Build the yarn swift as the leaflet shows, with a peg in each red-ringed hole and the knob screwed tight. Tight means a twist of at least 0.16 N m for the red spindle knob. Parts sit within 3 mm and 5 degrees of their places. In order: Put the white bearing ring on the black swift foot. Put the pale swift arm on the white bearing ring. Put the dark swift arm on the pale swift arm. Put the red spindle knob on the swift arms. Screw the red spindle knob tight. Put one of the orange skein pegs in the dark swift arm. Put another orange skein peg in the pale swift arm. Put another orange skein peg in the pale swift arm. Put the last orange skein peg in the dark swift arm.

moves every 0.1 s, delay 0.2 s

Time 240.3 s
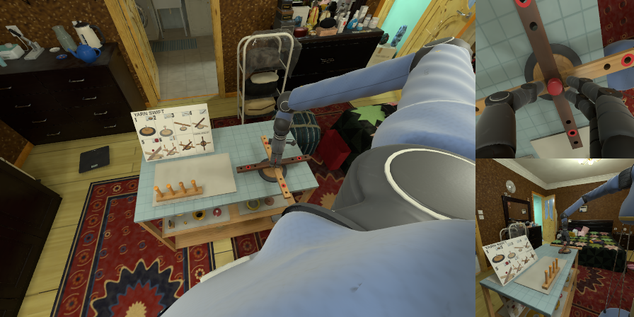C553 R548710408501600498501498400039t500469677i515530678m485530678e631562377 E466552

R499498498500450501500
R500499497500450501500
R499499498500450501500e498497502
R500498498499449501500
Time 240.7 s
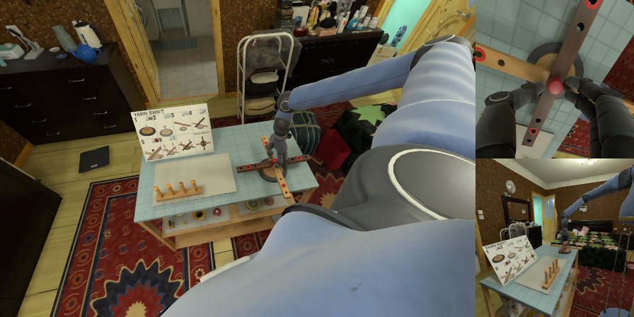C553 R548709408501600498566498425039t500469677i515530678m485530678e631561377 E466552

R499498499499449501500
R500499498499450502500
R500498498500450502500e499496501
R500498498500450502500
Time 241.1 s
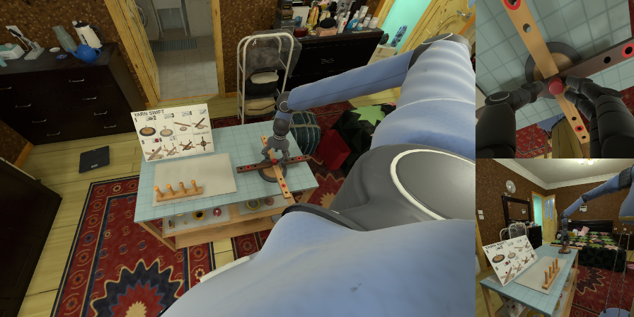C553 R548710408501600498600499497039t500469677i515530678m485530678e630560378 E466552

R499498498500450501500
R500499497499451501500
R500498498499464501500
R500498499500481501500
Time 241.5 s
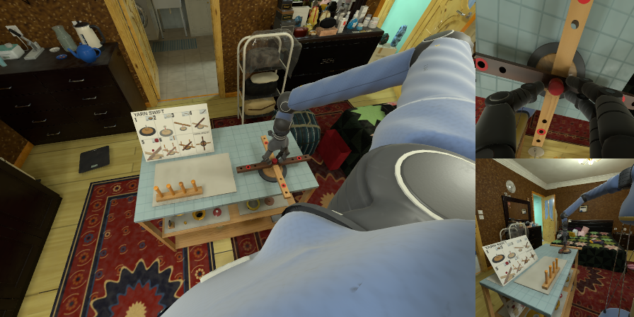C553 R548710408501600498582500557039t500469677i515530678m485530678e630559378 E466552

R500498499500491500500
R500499498500493500500e496498503
R499499498500494500500
R499498499500494500500e497495503
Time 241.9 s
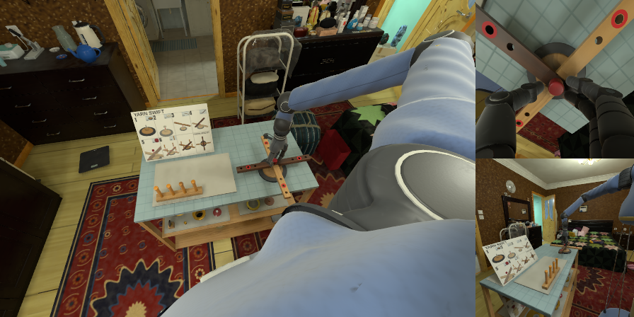C553 R548709408501600498562501578039t500469677i515530678m485530678e629558379 E466552

R498499498500493500500e492490507
R498499498500493501500e486482511
R500498499500494500500
Re491485506
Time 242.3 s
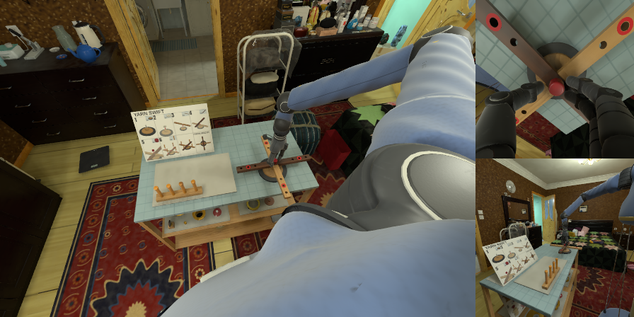C553 R548710407501600498554502584039t500469677i515530678m485530678e626554381 E466552

Re494491504
Re495492503
Re495493503
Re495493503
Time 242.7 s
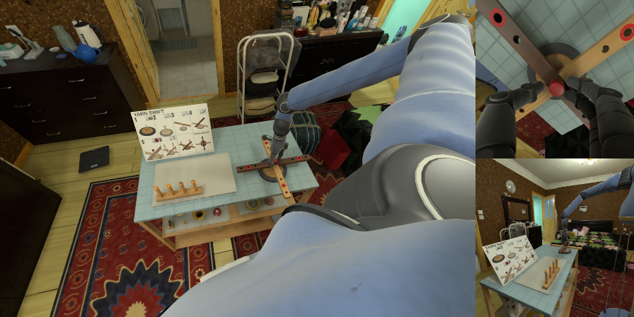C553 R548709408501600498551502586039t500469677i515530678m485530678e625552382 E466552

Re496493503
Rt500505500i500495500m500495500
hold
Rt500505500i500495500m500495500
Rt500505500i500495500m500495500e499499502
Rt500505500i500495500m500495500
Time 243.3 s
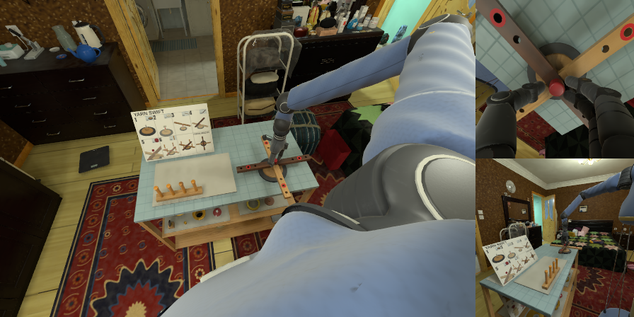C553 R548709407501600498551502586031t500473677i515526678m485526678e625552382 E466552

Rt500505500i500495500m500495500
R500498499500501500500t500505500i500494500m500499500
R500498499500502500500t500501499i500499499m500498499e505506496
R500498498500504500500t500509496i500493497m500492497e506511495
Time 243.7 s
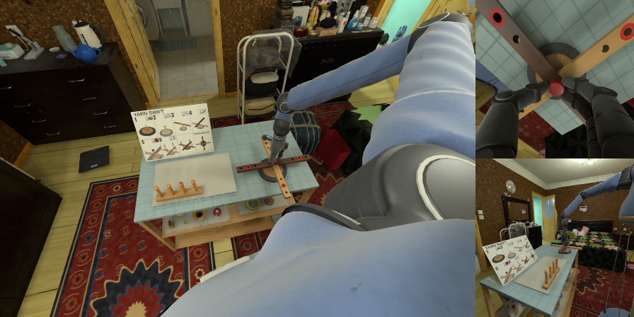C553 R548709408501600498551502586022t500478677i515522679m485523679e625551382 E466552

R500499499501513500500t500514494i500489496m500487496e507513494
R499498499501522499500i500489496m500488496e509515493
R499497500501529499500
R500498500500533499500t500514494i500489496m500489496
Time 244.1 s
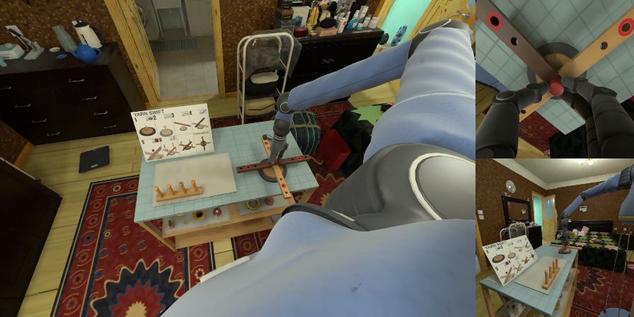C553 R548710408501600498562501578019t500479676i515520678m485521678e628556380 E466552

R500498500500535499500t500517493i500487495m500487495
R500498501501541499500t500519492i500485495m500485495
R500497501501547499500
R501497501501550499500
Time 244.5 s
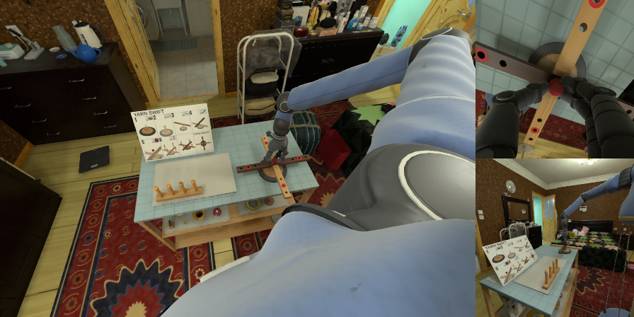C553 R548710408501600497595500532018t500479676i515520678m485520678e629558379 E466552

R501498501501551498500
R502498501501551498500e500501500
R502498501501551498500
R502497501501550498500
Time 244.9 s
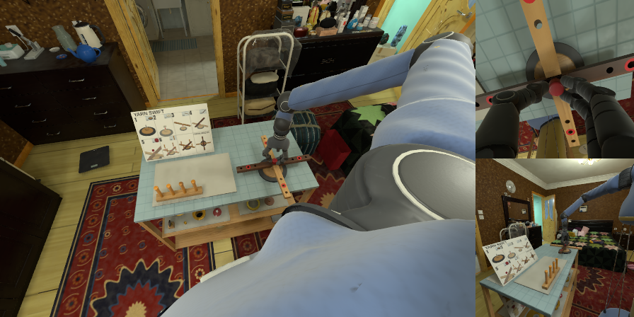C553 R548710409500600498595499470018t500479676i515520678m485520678e630560378 E466552

R503498500501550498500
R503498500501551498500
R504497499501550498500e501501499
R504498499500551498500e500500500
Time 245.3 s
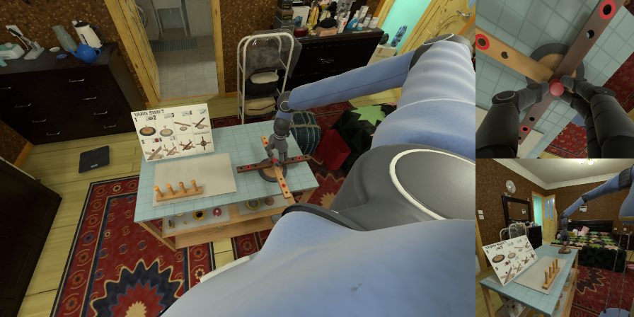C553 R548710409500600498551498414018t500479676i515520678m485520678e631561377 E466552

R504498499500551498500
R504497498501551498500
R504498497501550498500
R503498497501551498500
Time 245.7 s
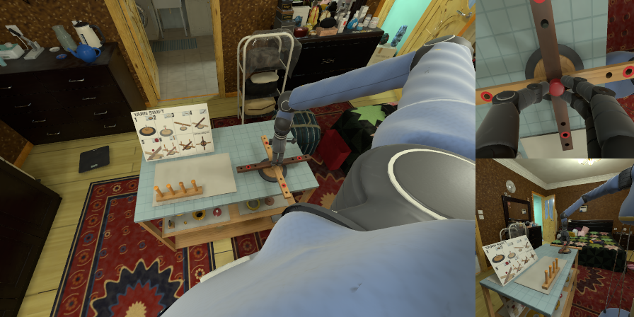C553 R549710409500600498481498402018t500480676i515520678m485521678e632562376 E466552

R503497497500551498500e502499499
R503497496500548498500
R502498496500539498500
R502498497500528499500
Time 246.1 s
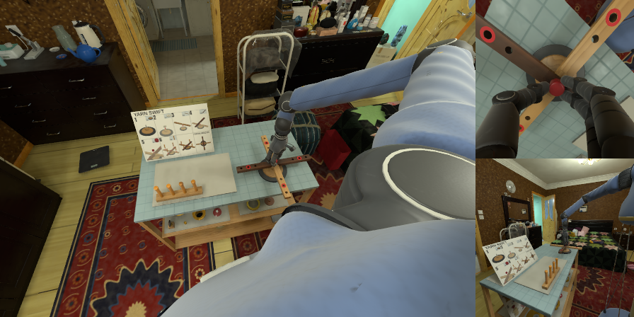C553 R549710408500600498420499440018t500480676i515520678m485521678e633562375 E466552

R502497497500514499500
hold
hold
hold
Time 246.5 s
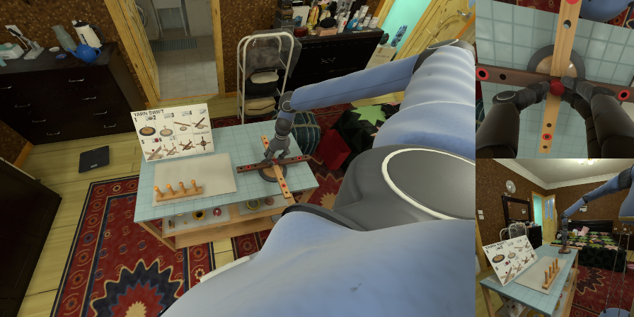C553 R550710408500600498405499470018t500480676i515521678m485521678e633563375 E466552

hold
Ri500484493m500484494e502504498
hold
Re504508496
hold
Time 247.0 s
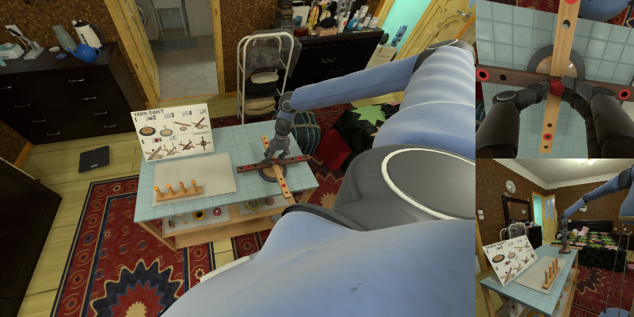C553 R550710408500600498405499470018t500480676i515521678m485521678e634564374 E466552

Re503507497
Re502508497
hold
Re502507497
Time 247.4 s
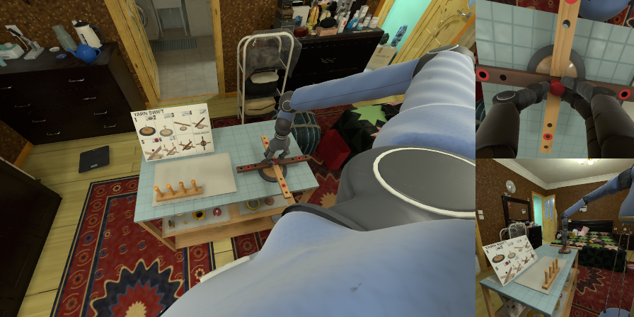C553 R550710408500600498405499470018t500480676i515521678m485521678e635567373 E466552

hold
Re504510495
hold
Re503508496
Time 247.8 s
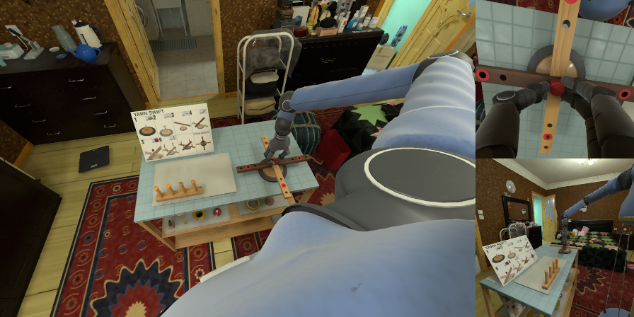C553 R550710408500600498405499470018t500480676i515521678m485521678e636569372 E466552

hold
Re503507496
hold
R502497498e503508496
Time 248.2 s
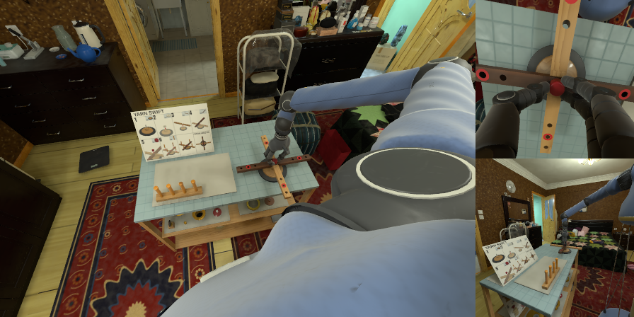C553 R549710408500600498405499470018t500480676i515521678m485521678e637572370 E466552

Re503508496
Re502509496
hold
Rt500517493i500483493e502509496
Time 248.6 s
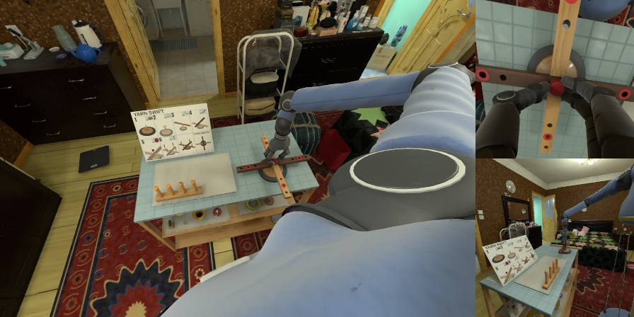C553 R550710408500600498404499470018t500481676i515521678m485521678e638575369 E466552

hold
Re503509495
hold
Re502508496
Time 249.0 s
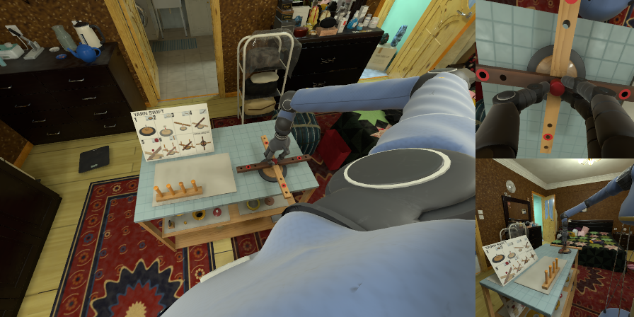C553 R550710408500600497404499470018t500481676i515521678m485521678e638578368 E466552

Re502509496
Re502511495
R501497498500501499500
R502497498501505499500
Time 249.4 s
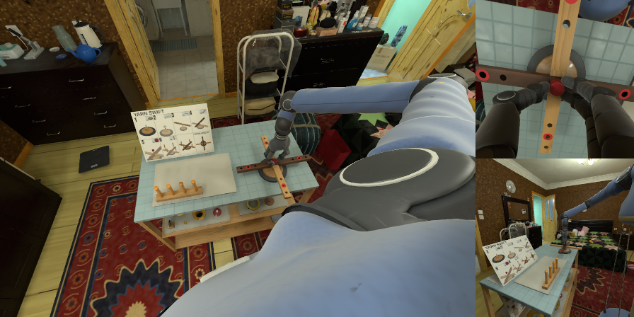C553 R550710408500600498404499470018t500481676i515521678m485521678e639582366 E466552

R502497498501510499500
R502497497500514499500
R501497497500517499500
R501497497500518499500
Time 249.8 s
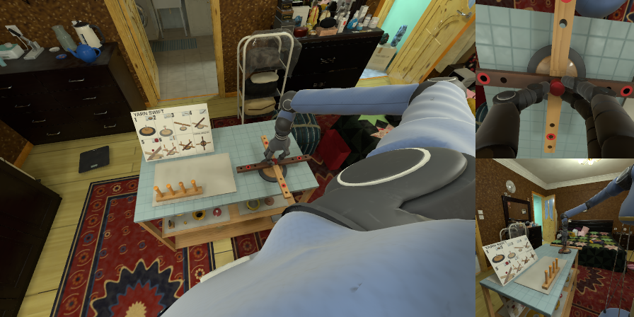C553 R550710408500600498402500481018t500481676i515521678m485521678e639582366 E466552

R501496497500519499500
R501496497500518499500
R501497497500518499500
R501497497500518499500
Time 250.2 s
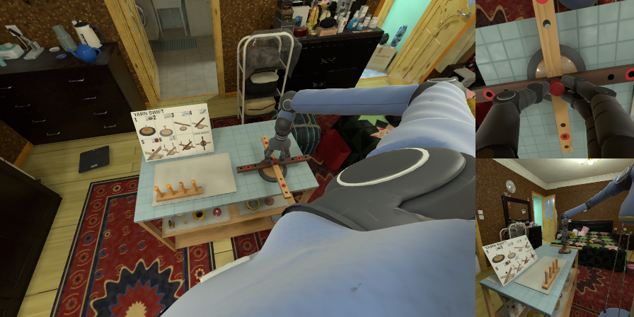C553 R549710408500600498400500508018t500481676i515521678m485521678e639583365 E466552

R501497497500518499500
R501497497500518499500
R501496497500518499500
R501496498500518499500
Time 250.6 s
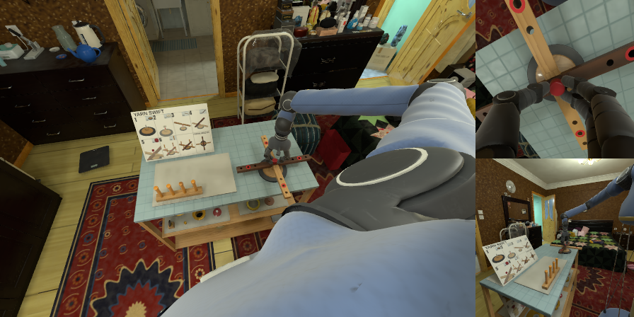C553 R549710407500600498406501533018t500481676i515521678m485521678e639583365 E466552

R501497498500518499500
R500496498500519499500
R500496498500519499500
R500497498500518499500
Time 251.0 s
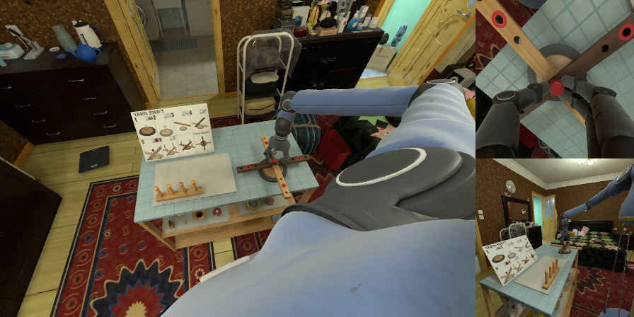C553 R549710407500600498418502557018t500481676i515521678m485521678e639584365 E466552

R501497498501518499500
R500496498501518499500
R500496498500518499500
R500497498500519500500
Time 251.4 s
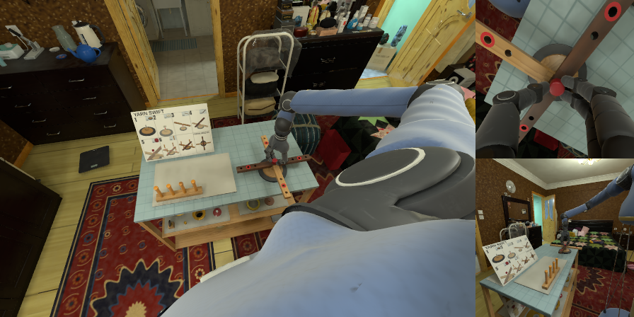C553 R549710407501600498436502577018t500480676i515521678m485521678e639584365 E466552

R500496498500516500500
R501496498500511499500
R501497498500508499500
R500498499500500500500
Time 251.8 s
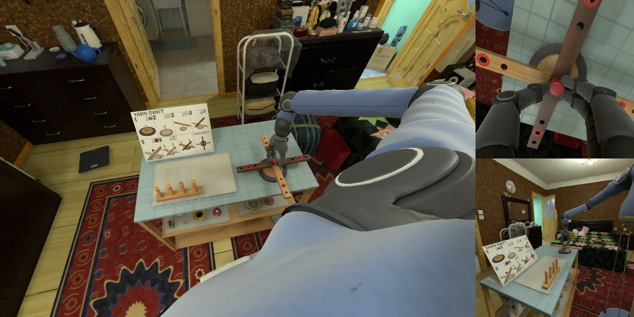C553 R549710407500600498456502590018t500480676i515520678m485521678e639585365 E466552

hold
hold
hold
hold
